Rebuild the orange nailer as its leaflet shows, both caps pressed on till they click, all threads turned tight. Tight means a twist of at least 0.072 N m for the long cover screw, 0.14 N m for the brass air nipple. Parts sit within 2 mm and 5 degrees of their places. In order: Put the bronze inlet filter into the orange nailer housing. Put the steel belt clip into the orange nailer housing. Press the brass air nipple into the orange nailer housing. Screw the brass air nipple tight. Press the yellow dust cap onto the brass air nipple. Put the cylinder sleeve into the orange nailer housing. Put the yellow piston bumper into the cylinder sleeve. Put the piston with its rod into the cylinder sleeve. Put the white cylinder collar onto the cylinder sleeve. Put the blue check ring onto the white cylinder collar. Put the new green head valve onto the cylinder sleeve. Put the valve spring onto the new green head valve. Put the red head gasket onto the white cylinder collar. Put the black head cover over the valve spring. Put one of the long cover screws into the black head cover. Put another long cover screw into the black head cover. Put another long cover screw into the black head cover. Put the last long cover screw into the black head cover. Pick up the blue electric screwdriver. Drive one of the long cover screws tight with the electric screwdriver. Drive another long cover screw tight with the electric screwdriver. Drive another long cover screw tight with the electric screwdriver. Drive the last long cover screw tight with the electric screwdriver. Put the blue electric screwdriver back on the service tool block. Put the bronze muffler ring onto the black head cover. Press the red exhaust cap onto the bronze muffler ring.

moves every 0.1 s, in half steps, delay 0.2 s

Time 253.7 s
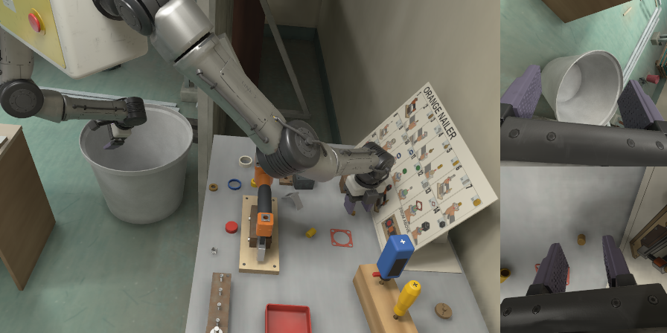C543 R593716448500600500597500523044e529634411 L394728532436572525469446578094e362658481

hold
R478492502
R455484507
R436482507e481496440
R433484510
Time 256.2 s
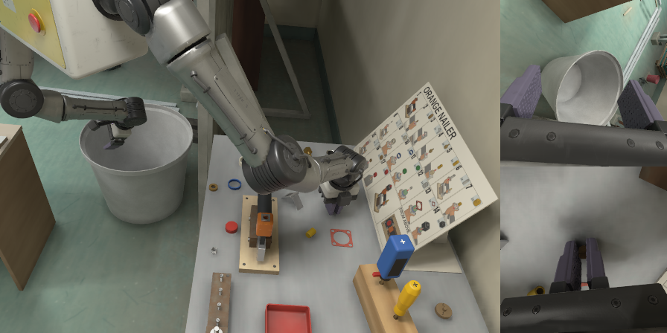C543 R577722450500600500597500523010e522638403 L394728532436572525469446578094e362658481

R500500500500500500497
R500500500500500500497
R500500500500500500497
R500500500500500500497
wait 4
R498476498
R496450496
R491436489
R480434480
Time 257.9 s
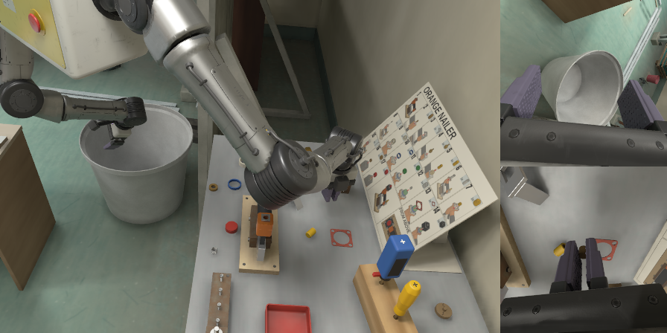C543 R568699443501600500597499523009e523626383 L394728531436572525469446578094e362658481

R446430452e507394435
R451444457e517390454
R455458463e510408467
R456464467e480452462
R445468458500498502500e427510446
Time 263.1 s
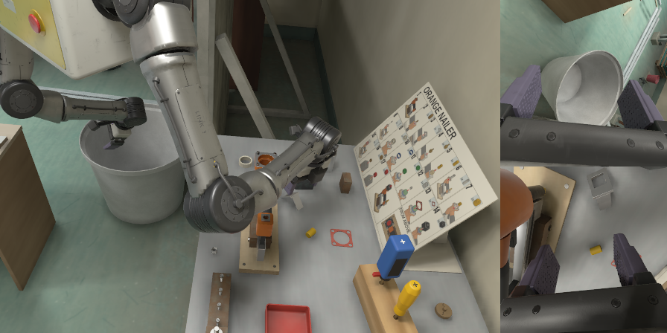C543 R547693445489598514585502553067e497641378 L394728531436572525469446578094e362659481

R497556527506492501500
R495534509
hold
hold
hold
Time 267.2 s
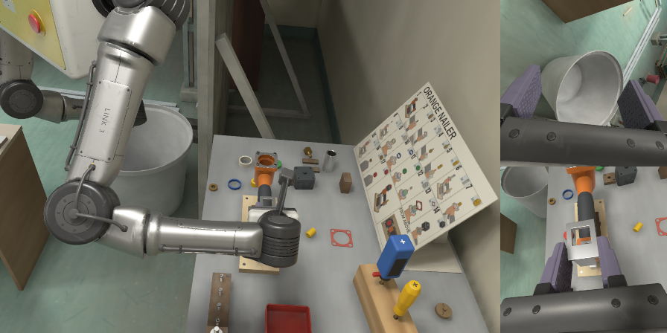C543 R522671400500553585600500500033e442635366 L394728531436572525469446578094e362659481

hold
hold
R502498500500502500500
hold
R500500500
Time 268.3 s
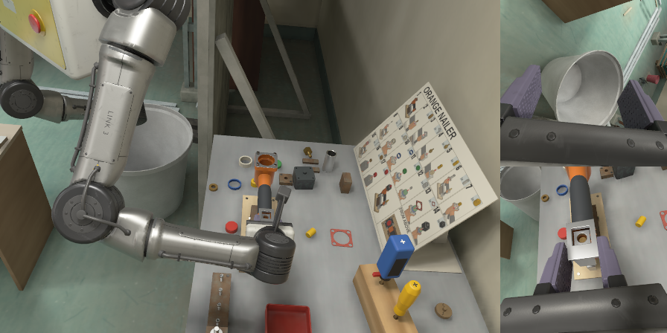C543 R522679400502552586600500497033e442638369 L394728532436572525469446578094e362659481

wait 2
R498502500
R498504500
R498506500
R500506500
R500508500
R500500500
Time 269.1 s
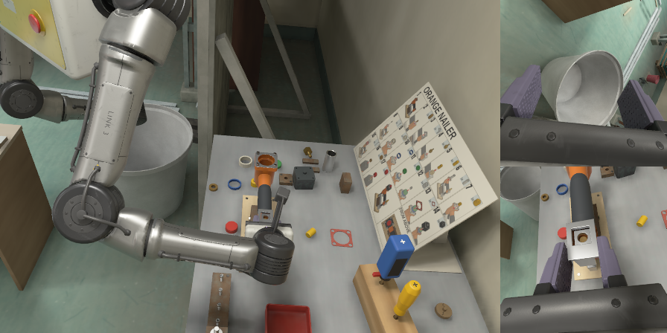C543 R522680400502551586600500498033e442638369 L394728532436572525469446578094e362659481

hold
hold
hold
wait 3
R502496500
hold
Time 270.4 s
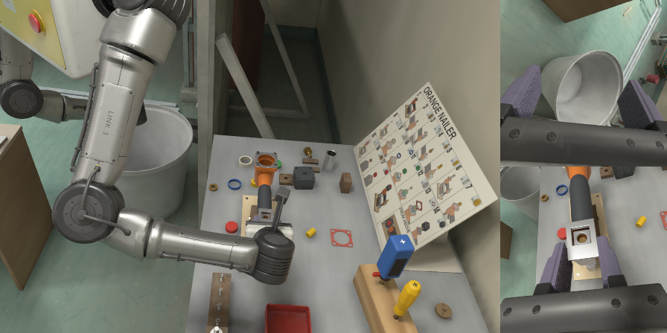C543 R522680400502551586600499498033e442638369 L394728531436572525469446578094e362659481

R500508500
hold
hold
R500502502498500500511
hold
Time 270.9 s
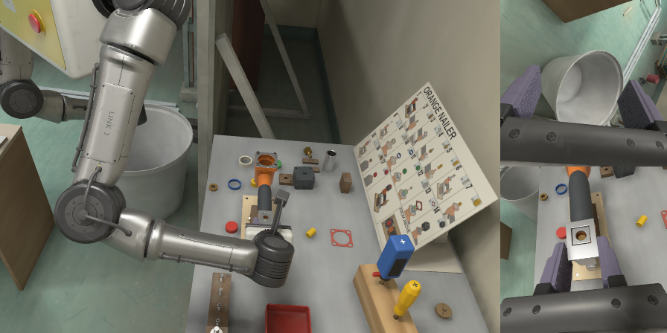C543 R522682400502551586600499498033e442639370 L394728531436572525469446578094e362659481

hold
hold
R500500500
hold
hold
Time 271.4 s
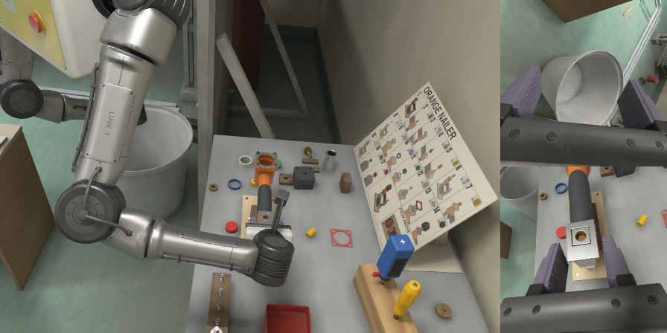C543 R522682401502551586600499498044e442639369 L394728532436572525469446578094e362659481

R500480500
R500450500500500500517
R503434508498498500500
R508434521496498500500
R518454550488498499500
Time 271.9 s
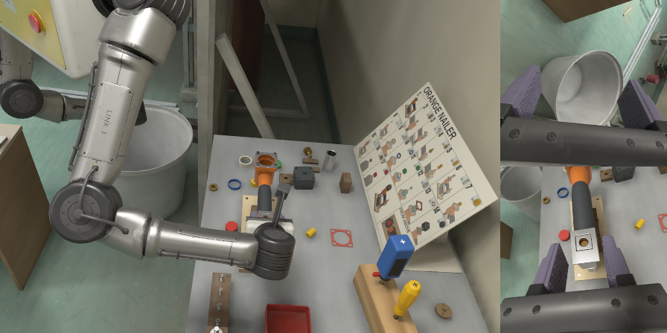C543 R522675401502552586600499498044e441637368 L394728532436572525469446578094e362659481

R525478582478496499500
R529494599472496499500e547516503
R532498601470496499500e561522509
R534500601470494499500
R533500599472494497500
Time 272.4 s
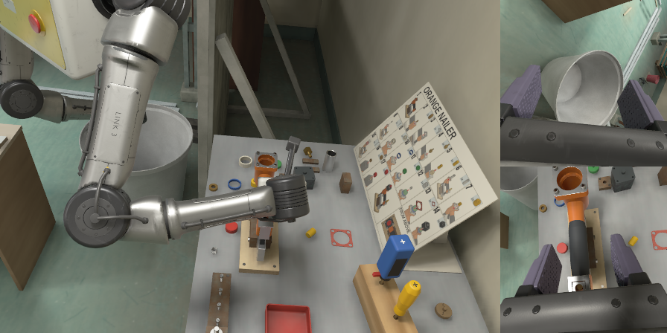C543 R528667419500567575600499501061e447637366 L394728532436572525469446578094e362659481

R533498599472496497500
R532498601472496499500
R534502601470494499500
R533508599470494499500
R535518597470496497500
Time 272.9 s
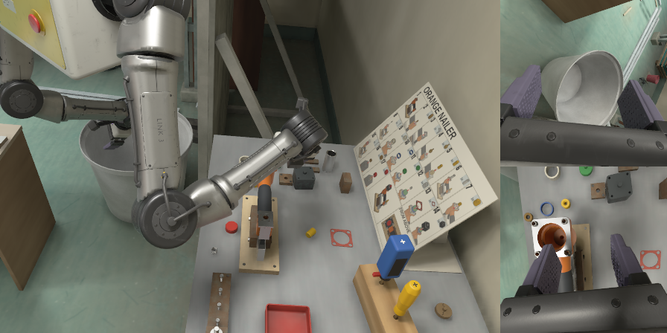C543 R537667447497585553600499507061e472643371 L394728531436572525469446578094e362659481

R535528593470496497500
R534540591472494497500
R536548586471494495500
R534556583471496495500
R533558581471496495500
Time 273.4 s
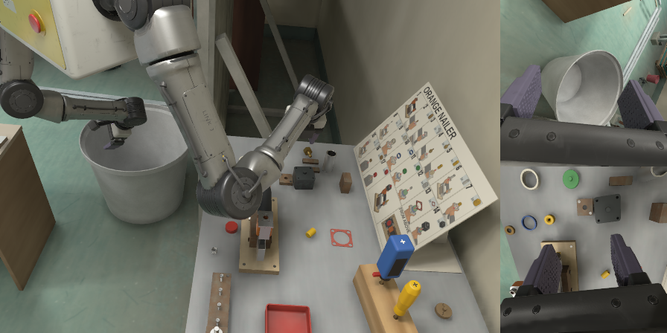C543 R547675473498596527599499512061e501647392 L394728532436572525469446578094e362659481

R535560579471494495500
R535558581471494495500
R535558581471494495500
R533560581473494495500
R533558577473496495500
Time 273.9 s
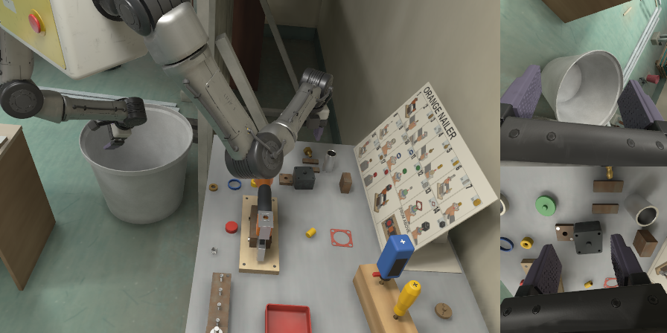C543 R557691495501600499599499517061e513649422 L394728531436572525469446578094e362659481

R530556571475496495500
R524552556479496496500
R515552528
R507546507496498498500
R500528498
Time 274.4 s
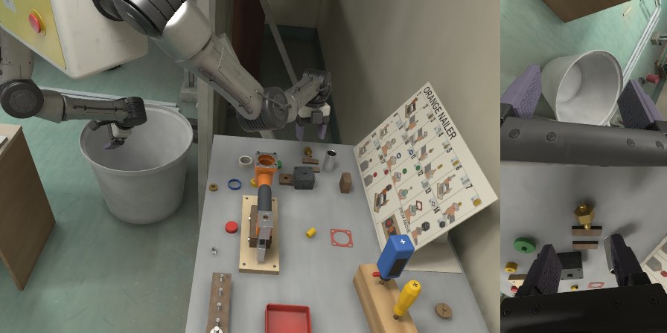C543 R565706513506597476598499521061e518641456 L394728532436572525469446578094e362659481

hold
hold
hold
R500496496510500503480
R502490496521500506500
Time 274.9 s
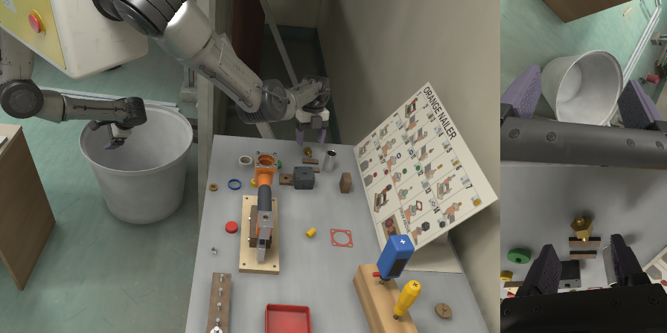C543 R566710513506597475598499521061e518640461 L394728532436572525469446578094e362659481

R503488494529500507500
R504492496533500506500
R502506496525500505500
R502520496512500503500
R502518498506500501500
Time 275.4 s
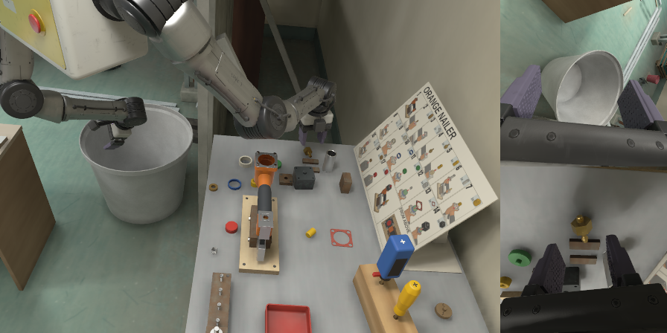C543 R566708511502600497598499521047e517644451 L394728531436572525469446578094e362659481

hold
hold
hold
R500514500500500500496
R500528500
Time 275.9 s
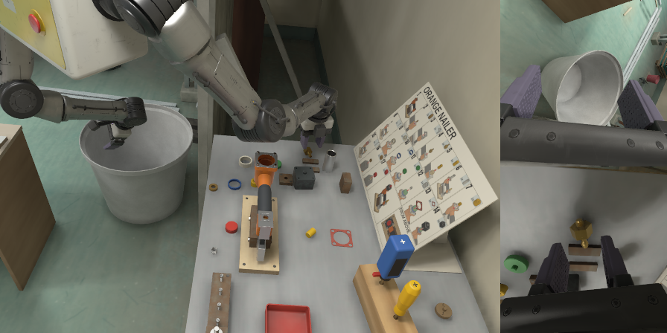C543 R566711511501600501598499521041e517645449 L394728531436572525469446578094e362659481

R498534502
R498534502
R500532500
R500528500
R500516500
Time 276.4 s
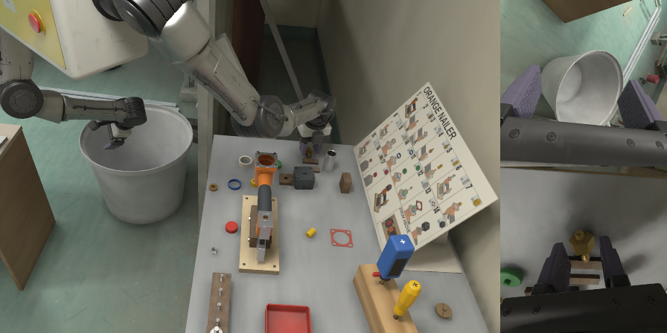C543 R566719511500600501598499521037e516644452 L394728532436572525469446578094e362659481

hold
hold
R500500498498498500463
hold
R500500500500500500500
hold
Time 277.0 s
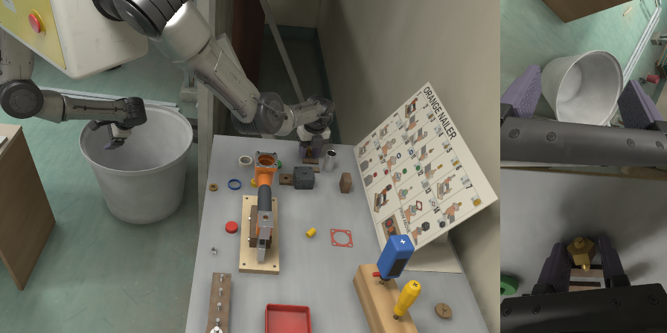C543 R566722511500600500598500522037e516644455 L394728532436572525469446578094e362659481

hold
hold
hold
hold
R500476500e508502481
R500450500
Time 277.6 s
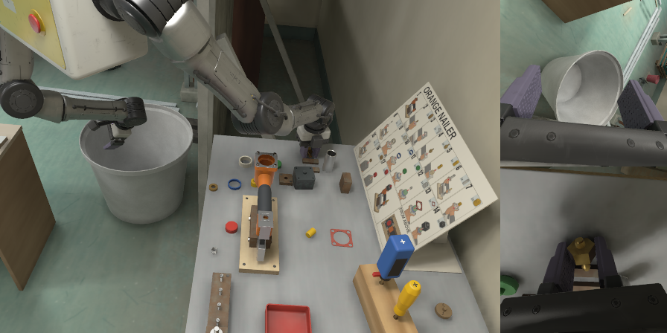C543 R566722511500600500598499522028e516644455 L394728532436572525469446578094e362659481

R502438500
R500436500
R500434502
R500430500
R500418500
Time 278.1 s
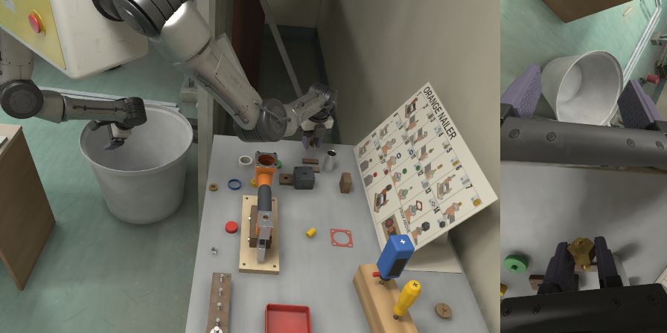C543 R566710511501600501598499522028e517645448 L394728531436572525469446578094e362659481

R500412498
R502422500e519488486
R502442500
R500470500
R498492500
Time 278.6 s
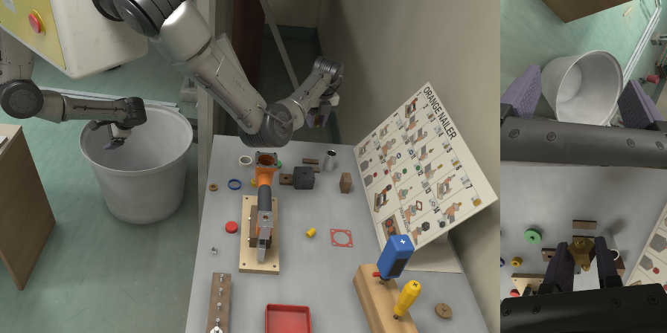C543 R566688511501600501598499522028e521643443 L394728531436572525469446578094e362659481

hold
hold
hold
R500492502e500492500 L500494500e500492500
R500480500e500480500 L500482500e500480500
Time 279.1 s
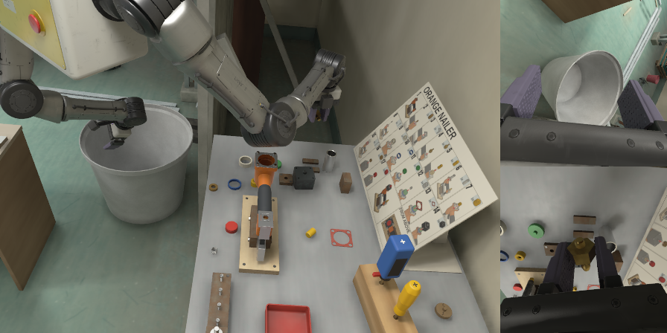C543 R566684511500600500598500522028e522643442 L394728532436572525469446578094e362659481

R502468500e500468500 L500468500e500468500
R502458500e500460500 L500458500e500460498
R500448500e502456500 L500448500e498456498
R500450500e502456500 L500450500e498456498
R500454500e502458500 L500454500e498458500
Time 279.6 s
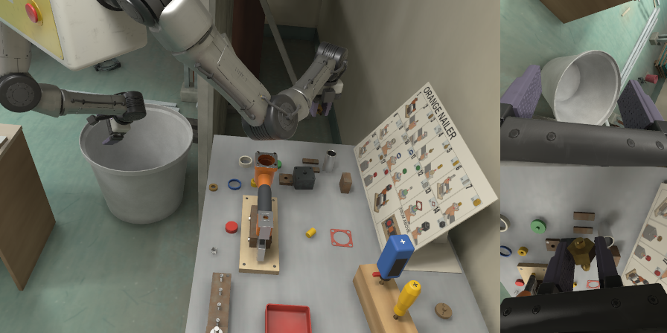C543 R566678511500600500598499522028e522636442 L394722531436572525469446578094e362652480

R500460500e500460500 L500460500e500460500
R500460500e500460500 L500462502e502460500
R500460500e500460500 L502460502e502460500
R500458500e500460500 L502458500e500460500
R500460500e500460500 L500460500e500460500
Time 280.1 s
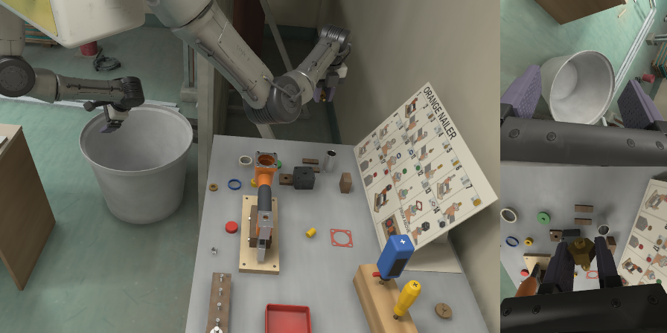C543 R566665511500600500598499522028e522625442 L394709532436572525469446578094e362641480

R500462500e500460500 L498462500e500460502
R500462500e500460500 L500462500e500460502
R500460500e500460500 L502460500e500460500
R500458500e500460500 L500460500e500460500
R500464500e498460500 L500464500e502460502
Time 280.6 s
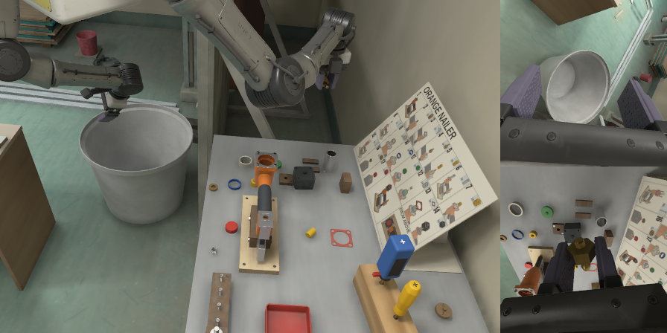C543 R566654511500600500598499522028e522614442 L394698532436572525469446578094e362630480

R500474500e498464500 L500476500e504464504
Re498480500 L500488500e504480504
hold
hold
hold
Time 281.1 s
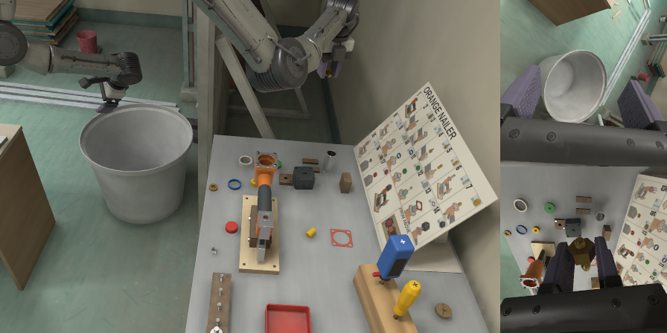C543 R566647511500600500598499522028e522604442 L394691532436572525469446578094e362621481

hold
R494498481494492497500
R486498461487482493500 L500500500
R480502446481476492500
R477502440479474490500
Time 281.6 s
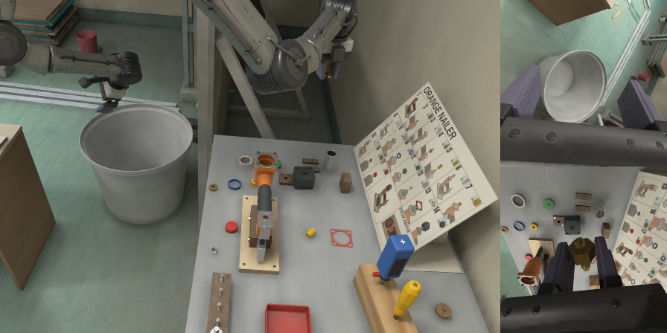C543 R565647508502600497597498526028e522605441 L394690532436572525469446578094e362621481

R477500436477472491500
R476502434477472491500
R477504436477472491500
R477504438477472489500e508488443
R479506438480472486500
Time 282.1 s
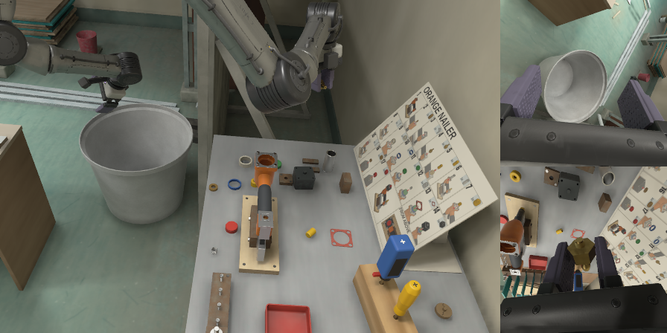C543 R559647491515597480587497550028e522606427 L394691532436572525469446578094e362621481

R479508438482472484500
R477510440484474482500
R479510442486474481500
R481512442486472480500
R479514442488472479500
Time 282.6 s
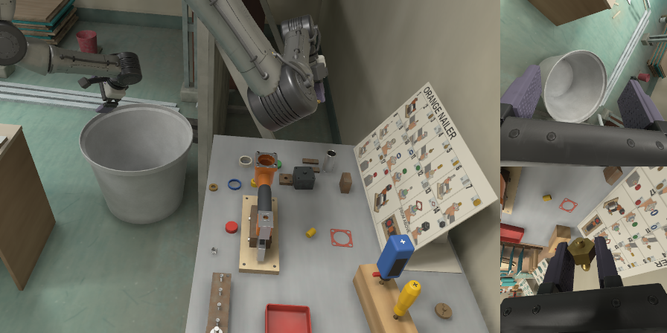C543 R553649475536588470570496571028e522603410 L394691532436572525469446578094e362621481

R479516442488472479500
R480516444486472480500e500474450
R480514444485472478500e501474454
R480514444487472477500e497476454
R477516442488472479500e495478456
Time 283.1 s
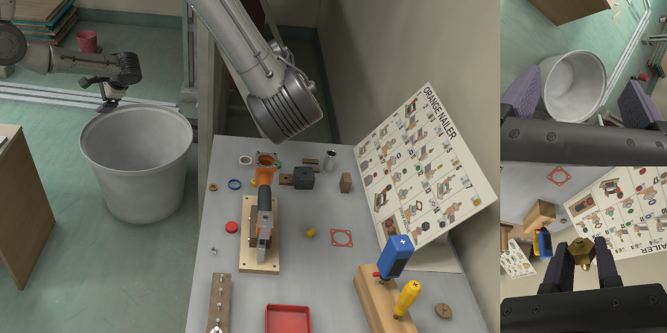C543 R547653459560575472547495588028e521597395 L394691531436572525469446578094e362621481

R480514444488474479500e493478460
R480514446488472479500e492478463
R478514446489472477500e492480465
R478514444495472476500
R478514446501472476500
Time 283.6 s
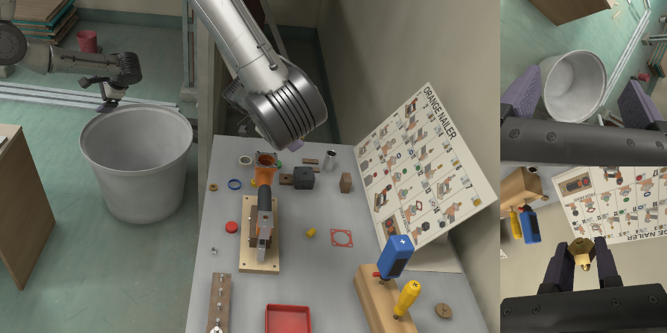C543 R542657444580557483521498598028e520591383 L394691532436572525469446578094e362621481

R476514446503472475500
R476514446505472475500
R476514448505472475500
R476514448503472473500
R474514447503472473500
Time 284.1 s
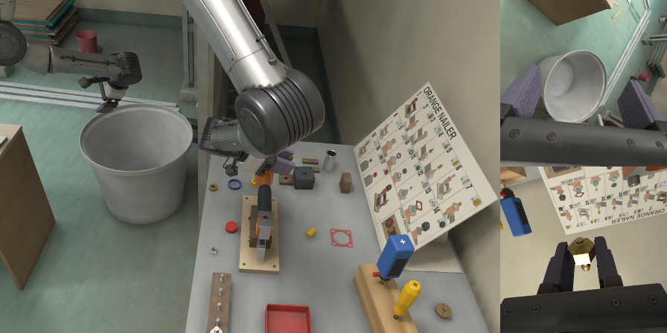C543 R535661429593537508494495600028e517586374 L394691532436572525469446578094e362621481

R474514447503474475500e483504490
R474514447503474475500e483508494
R474512449503472475500
R474514451503472475500
R477520456503474477500
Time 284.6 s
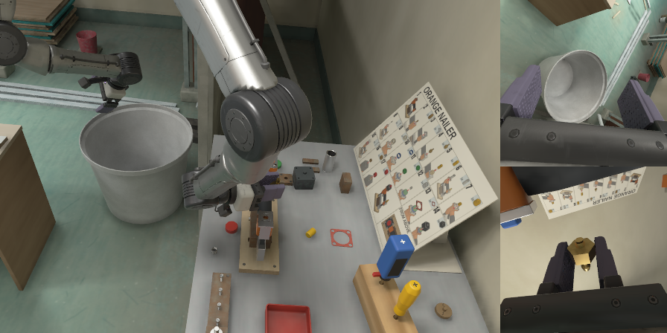C543 R528665415593514533467496594028e511587370 L394691532436572525469446578094e362621481

R482532470502484486500
R490538483501494494500
R497526494500498498500
hold
hold
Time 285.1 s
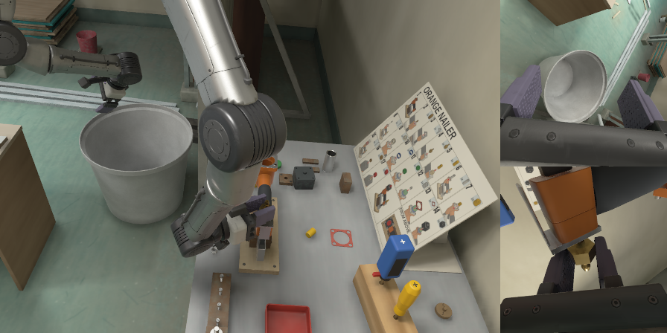C543 R523672406588500548452500588028e504594371 L394690532436572525469446578094e362621481

hold
hold
R500502498
R500504496
R500506496
R500508498
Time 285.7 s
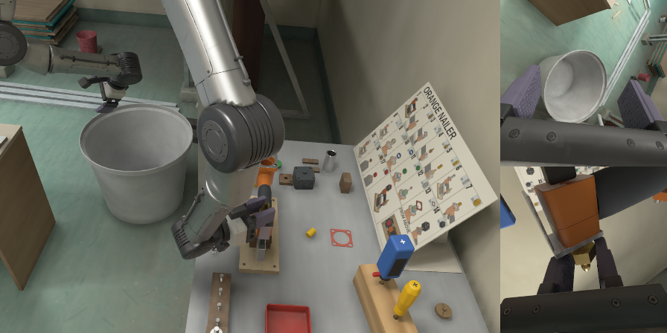C543 R524673406588500548452500588028e503594372 L394691532436572525469446578094e362621481

R500510500
R500500500
hold
hold
hold
